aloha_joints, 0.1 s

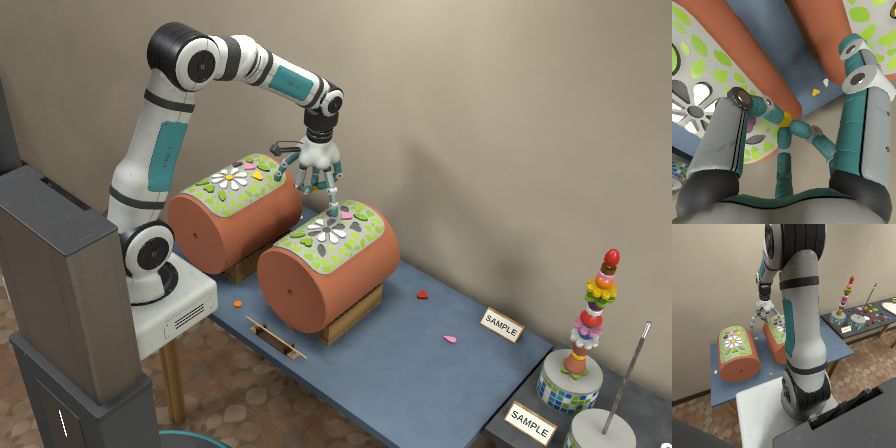R joints 3 18 107 5 56 -7, 557 -10 266, -1 7 -100, 100 1 -1, 13, tips 0 -14 133, 89 -29 145, 9 12 132, -9 13 133, -90 -29 145. Torso joints 649. Base. Camera -557 -982 1298, 62 50 -61, 65 -76 4
[0.059, 0.313, 1.874, 0.090, 0.969, -0.123, 0.09, 0.000, -0.014, 0.133, 0.089, -0.029, 0.145, 0.009, 0.012, 0.132, -0.009, 0.013, 0.133, -0.090, -0.029, 0.145, 0.649, 0.000, 0.000, 0.000]

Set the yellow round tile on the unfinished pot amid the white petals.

[0.149, 0.244, 1.968, 0.047, 0.944, -0.180, 0.00, 0.000, -0.009, 0.129, 0.089, -0.029, 0.145, 0.006, 0.008, 0.129, -0.006, 0.009, 0.130, -0.090, -0.029, 0.145, 0.649, 0.000, 0.000, 0.000]
